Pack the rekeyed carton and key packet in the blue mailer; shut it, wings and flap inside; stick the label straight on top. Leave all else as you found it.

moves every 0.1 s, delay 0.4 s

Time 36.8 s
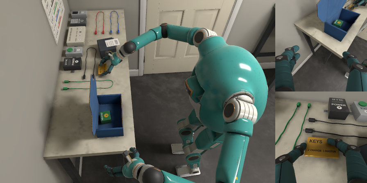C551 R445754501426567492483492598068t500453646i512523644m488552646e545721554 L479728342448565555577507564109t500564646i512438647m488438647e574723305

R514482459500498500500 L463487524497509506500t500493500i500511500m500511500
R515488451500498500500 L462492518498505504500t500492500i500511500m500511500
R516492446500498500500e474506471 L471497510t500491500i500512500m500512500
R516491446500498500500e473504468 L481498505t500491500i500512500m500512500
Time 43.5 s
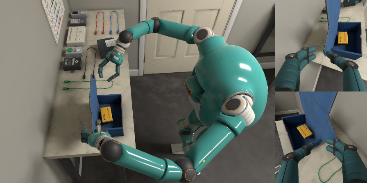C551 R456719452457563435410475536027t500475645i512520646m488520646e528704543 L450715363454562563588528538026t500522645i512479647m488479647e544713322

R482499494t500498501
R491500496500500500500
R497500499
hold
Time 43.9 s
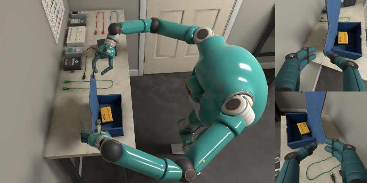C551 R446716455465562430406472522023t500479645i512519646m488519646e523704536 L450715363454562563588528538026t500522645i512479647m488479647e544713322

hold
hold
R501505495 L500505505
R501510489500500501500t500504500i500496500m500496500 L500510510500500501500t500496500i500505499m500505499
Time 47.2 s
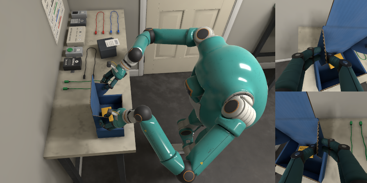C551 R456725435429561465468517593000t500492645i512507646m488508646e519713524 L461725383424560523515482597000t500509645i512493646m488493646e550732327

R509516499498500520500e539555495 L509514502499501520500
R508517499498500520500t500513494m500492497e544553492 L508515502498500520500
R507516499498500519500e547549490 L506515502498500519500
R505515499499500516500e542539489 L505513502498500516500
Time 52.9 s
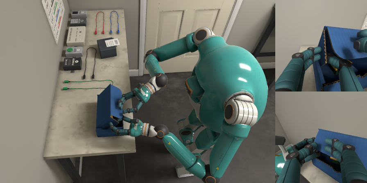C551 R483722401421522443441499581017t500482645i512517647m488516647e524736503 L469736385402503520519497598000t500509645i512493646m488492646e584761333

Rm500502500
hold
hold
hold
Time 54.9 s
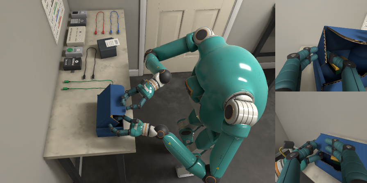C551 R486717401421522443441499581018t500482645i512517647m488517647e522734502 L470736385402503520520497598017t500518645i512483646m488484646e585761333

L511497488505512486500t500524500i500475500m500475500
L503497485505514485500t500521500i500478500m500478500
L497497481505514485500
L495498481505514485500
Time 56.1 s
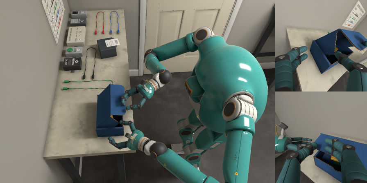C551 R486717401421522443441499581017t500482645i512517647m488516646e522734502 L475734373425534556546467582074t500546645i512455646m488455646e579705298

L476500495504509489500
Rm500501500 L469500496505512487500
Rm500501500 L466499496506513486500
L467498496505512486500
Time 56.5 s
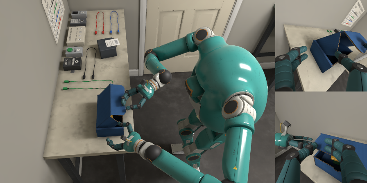C551 R486717401421522443441499581017t500482645i512517647m488516647e522734502 L472733371430538560548463580074t500546645i512455646m488455646e575698298

L469499496504511487500
L471500497504510488500
L475502502503509489500
L479504507502507490500
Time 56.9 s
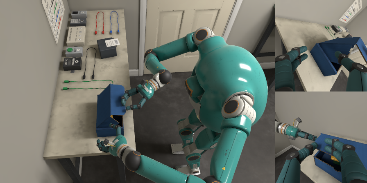C551 R486717401421522443441499581018t500482645i512517647m488517647e522734502 L459733369449544574552447567074t500546645i512455646m488455646e559710308

Rm500502500 L487506520502506492500
L497509536501504495500
Rm500502501 L503511543500503497500
L506510542500502499500e500508503
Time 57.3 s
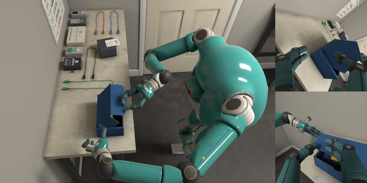C551 R486717401421522443441499581018t500482645i512517647m488516646e522734502 L449733370469546583552435555074t500546645i512455646m488455646e539708326

L506508531500502500500
L506505516499502502500
L503502506
hold
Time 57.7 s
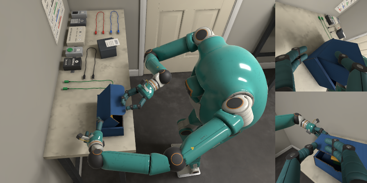C551 R486717401421522443441499581018t500482645i512517647m488517646e522734502 L447736385478546586550430551074t500546645i512455646m488455646e535711333

hold
Rm500501500
hold
hold
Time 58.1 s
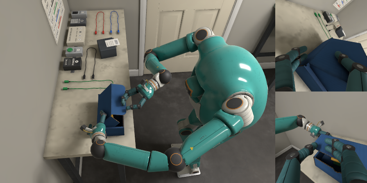C551 R486717401421522443441499581018t500482645i512517647m488517647e522734502 L449738391478546586552431550074t500546645i512455646m488455646e536711332

R497504502499500501500 L502500502
R495508504498500502500 L502499503
R492512505497500503500m500501500e513517508 L502499502
R490515504497501503500e518524506 L501498502
R491519502498501503500 L501499501
R493520500499500502500m500504502 L500499501500501500500t500502500
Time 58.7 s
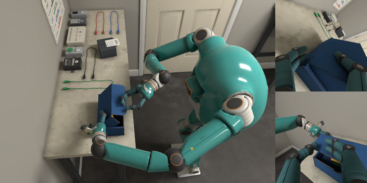C551 R485719402421520442441500581018t500482645i512517647m488517646e523736504 L450738392478546586552431550073t500545645i512455646m488455646e536712332

R495518500499500501500m500505502
R497515500 L499500500t500501500
R498509500m500505502
Rm500505502
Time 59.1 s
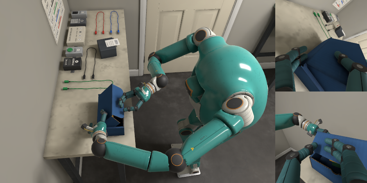C551 R482725403420515442442500581017t500482645i512517647m488515645e530744506 L450737392479546586553431550073t500546645i512455646m488455646e536711332

Rm500505502
hold
hold
Rm500505501 L500500500499501501500t500499500
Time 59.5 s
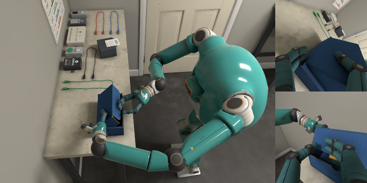C551 R481729403419514442442500581017t500482645i512517647m488516646e532746506 L450737392479546586553431550074t500546645i512455646m488455646e536711332

R499502500499500501500 L500501500498502504500
R499506500 L502502500496504508500
R500510501e510511500 L504504500494506511500
R501512501499500501500m500506502e514515500 L505505500493507512500
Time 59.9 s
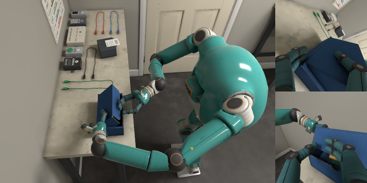C551 R481729403419514442442500581017t500482645i512517647m488516647e532746506 L450737392479546586553431550074t500547645i512455646m488455646e536711332

R502512501499500502500e516516500 L506506500493507513500
R503511501499500502500e514513500 L506506500494506511500
R505508500499500502500e511509501 L506507499494505509500
R509505500e508506500 L505507500494505509500
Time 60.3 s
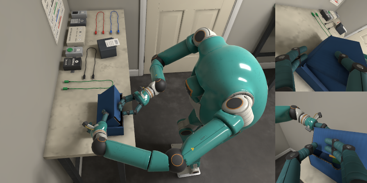C551 R481732403419513442442500581017t500482645i512517647m488516646e534748507 L450737393479549584564442550074t500546645i512455646m488455646e536711331

R512500500e506505500 L505507500494505510500
R513497501501500499500e502502499 L505508499494504511500t500501500
R514492500502500498500m500500499e498499497 L505506499493504512500
R512487500502500497500m500497499e493495494 L505507500492503514500
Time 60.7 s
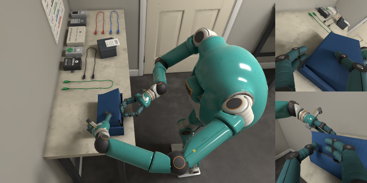C551 R484737403419510442442500581018t500482645i512517647m488517647e541755507 L452739393477553582576458549073t500545645i512455646m488455646e538711328

R510485500503500495500m500496499e489492492 L504507501492503514500
R507485500503500495500e488491491 L503507501493503512500
R504488500503500497500 L503506500495502509500
R502494500 L502505499497501505500
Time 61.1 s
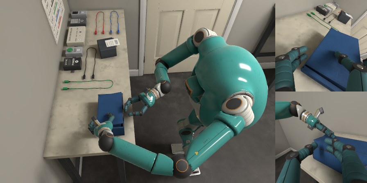C551 R490734404419514443442500582019t500482645i512517647m488520647e540754506 L454741393471556577584476549074t500546645i512455646m488455646e541712325

R501498500500500499500
Lt500502500
hold
Lt500502501
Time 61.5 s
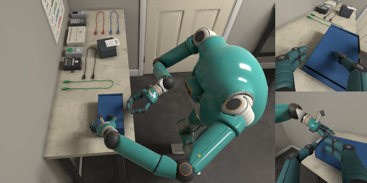C551 R492729404420520443442500582018t500482645i512517647m488518647e537751503 L455742394465557574587490548073t500545645i512455646m488455646e544712322

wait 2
R499497505t500498500i500502500m500501500 L500503499t500505500i500497500m500497500
R498493513 L500500499t500506500
R497491525501499501500e497492524 L499495499499500500500t500506500
R497490535503498502500e498486539 L497488498500498499500t500497500i500505500m500505500
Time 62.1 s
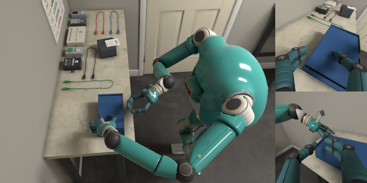C551 R492729404420520443442501581018t500482645i512517647m488518647e537752503 L455742393465557574587490548074t500546646i512455646m488455646e544712322

R495491545505496504500e503480555 L497484498501496496500t500487499i500512500m500512500
R494495551507493505500e510472569 L499484499502494492500i500512500m500512500
R494502555510491505500e518462579 L501487500503492489500t500490499i500512500m500512500
R494504557512490506500e526449580 L503487500504491487500t500489500i500512500m500512500
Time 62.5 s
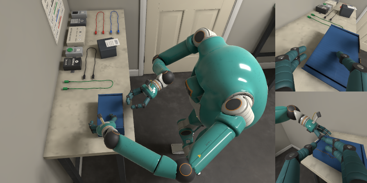C551 R491725413421520442441498581021t500480645i512519647m488518647e536749513 L454739393465558574587489549080t500551646i512453646m488453646e543711322

R495505557513490506500e532440573 L505488500504490485500t500489500i500512500m500512500
R495506557514492505500e535436561 L505490500504489484500t500489500i500505500m500506500
R495505557515496505500e536436548 L504489500504489484500t500495500i500505500m500505500
R495505556516499506500e536437536 L504488500505489484500t500495500i500503500m500503500
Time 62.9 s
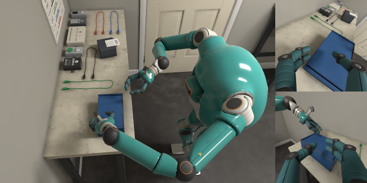C551 R489725436426522436432482572022t500480645i512519647m488519647e543732545 L454733392466560573578475557051t500536645i512468647m488467646e542706321

R496506555517501507500 L504489500505489484500t500498500
R495506556517503508500 L504489500504489484500t500494499i500505499m500505499
R496505555517504508500 L504489500504489484500t500498500i500502500m500502500
R496505553517505507500 L504489500504489485500t500494499i500505499m500505499e499487499
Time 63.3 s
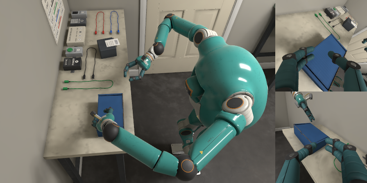C551 R487727461429530436430462560022t500480645i512519647m488519647e558705566 L456728393469562572560454566034t500526645i512475647m488475646e542701321

R496505547515504506500e518446497 L503491500504491488500t500502501i500499501m500499501e500489499
R497504540513503505500e508441488 L503492500503493490500
R498503535511502504500e503446484 L502494500502495492500t500503501
R498504532510500504500e504463487 L501497500501496494500
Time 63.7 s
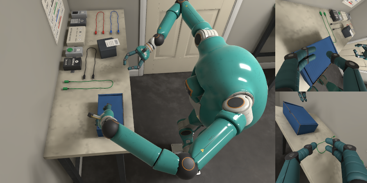C551 R485729484422537449438440551022t500480645i512519647m488519647e572684572 L458723393472564571536438570026t500522645i512479646m488479646e542696321

R498502529509499504500e508481494 L501497501501497496500i500499500m500499500
R498502528508500503500e512494501 L501498501501498497500
R498502528508500503500e514499504 L501497500501499498500
R498503526507499503500e513503504 L500499500501499498500
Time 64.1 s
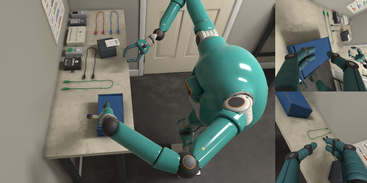C551 R484731500419540457443428540022t500480645i512519647m488519647e575663566 L459720393474565571522432570029t500524646i512478647m488478647e541693321

R499504524507499502500e513505504 L500501500
R498503523507499502500e513506504
R498502522506499502500e513508504
R498502522506499502500e514509505
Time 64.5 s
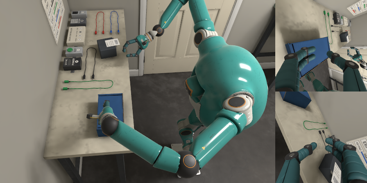C551 R483732512417540461447421531022t500480645i512519647m488519647e580662567 L460720393475565572517430569029t500524646i512477647m488477647e541693321

R499502523507499502500e515511505
R499503523507499502500e515514505
R498502522506499503500e515517505
R498503522506499502500e516521504
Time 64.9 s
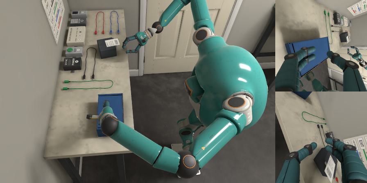C551 R483732520417541463449417523022t500480645i512519647m488519647e585664569 L460720393475565572517430569029t500524646i512477647m488477647e541693321

R498502523507499502500e519526504
R498503524507499502500e519533503
R498502524507499503500e519535502
R498503523506499503500e514532500
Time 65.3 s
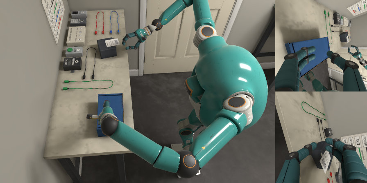C551 R482733532416542466452413513022t500480645i512519647m488519647e593672571 L460720393475565572517430569029t500524646i512477647m488477647e541693321

R497503524507499503500
R497503528508499503500
R497503535510498503500e506519498
R497503533509498503500e503512499
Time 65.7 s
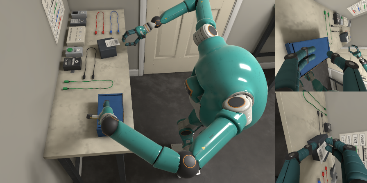C551 R481735542415542469455411504022t500480645i512519647m488519647e601686572 L460719393475565572517430569029t500524646i512477647m488477647e541693321

R498502524507499502500e501506499
R499501513504500501500e500501500
R500501505502500501500e500499500
Re501499500
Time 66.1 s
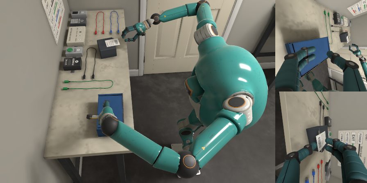C551 R480736555414542472459409491022t500480645i512519647m488519647e603694571 L460719393475565572517430569029t500524646i512477647m488477647e541693321

hold
hold
hold
hold
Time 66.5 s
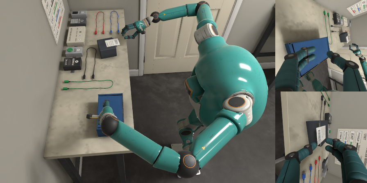C551 R480736559413542474460409487022t500480645i512519647m488519647e603695571 L460720393475565572517430569030t500524646i512477647m488477647e541693321

R499500499
R498501498e494486502
R497504497e489475504
R497505497e487474503
R497506499500501500500e487478502
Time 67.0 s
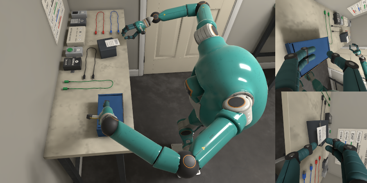C551 R480736559413542474460409487022t500480645i512519647m488519647e603695571 L460720393475565572517430569030t500524646i512477647m488477647e541693321

R498507500500501499500e489484501
Re493490500
hold
Re497494500
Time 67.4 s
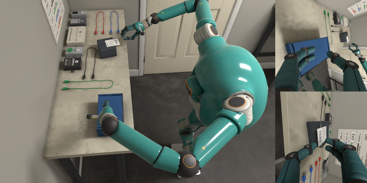C551 R479738557413542474460409487022t500480645i512519647m488519647e600687572 L460719393475565572517430569030t500524646i512477647m488477647e541693321

hold
Re497493500
hold
R500500500e497492499
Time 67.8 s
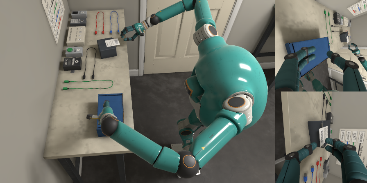C551 R478739557413542474460409488022t500480645i512519647m488519647e596682572 L460720393475565572517430569030t500524646i512477647m488477647e541693321

Re496493499
hold
Re497495500
Re495492499
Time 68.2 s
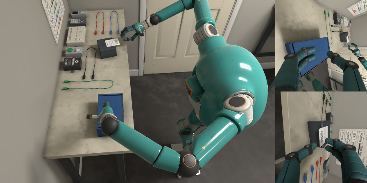C551 R478739558413542474460409488022t500480645i512519647m488519647e595679572 L460720393475565572517430569030t500524646i512477647m488477647e541693321

hold
Re495493499
hold
Re494491499
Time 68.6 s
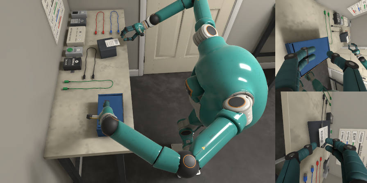C551 R478739557413542474460409488022t500480645i512519647m488519647e594677572 L460719393475565572517430569030t500524646i512477647m488477647e541693321

hold
Re495491498
hold
R501501500e494492498
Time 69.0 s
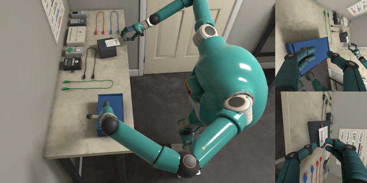C551 R478739557413542474460409488022t500480645i512519647m488519647e591673572 L460720393475565572517430569030t500524646i512477647m488477647e541693321

Re495491498
hold
Re495494498
hold
